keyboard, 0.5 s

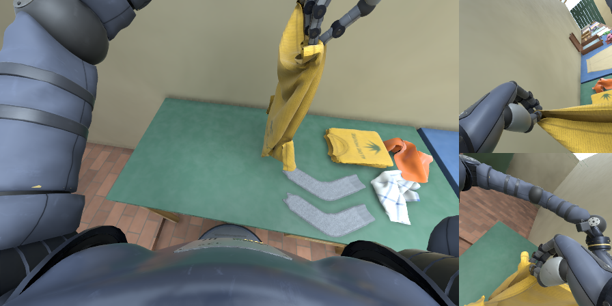R 150 112 289, -17 98 4, -96 -17 21, 0, tips 16 45 122, 21 58 125, 4 55 124, -13 51 122, -28 54 109. L 175 111 504, 47 86 17, -81 50 -29, 0, tips 16 -46 122, 21 -58 126, 4 -55 124, -12 -51 122, -28 -53 110. Base. Head 3 58. Camera 1409, 0 85 53, 100 0 0

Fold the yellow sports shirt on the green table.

R> a26 f28 w11 L> a26 f28 w12
